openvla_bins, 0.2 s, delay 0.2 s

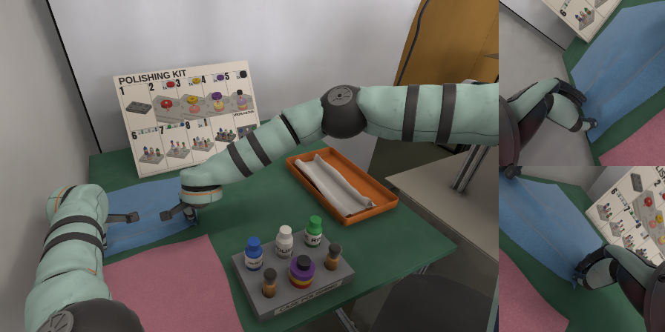R -145 131 714, 0 82 58, -44 -52 73, 0, tips 15 37 102, 18 49 105, 3 44 105. L -330 160 645, -9 82 56, 47 53 -70, 35, tips 13 -16 105, 17 -64 105, 3 -63 105. Base. Camera 532, 0 -82 -58

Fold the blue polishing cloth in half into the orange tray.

128 128 128 128 128 128 0 128 128 128 128 128 128 128 128 128 131 131 129 129 129 126 122 128 128 128 128 128 128 128 128 128 128 128 128
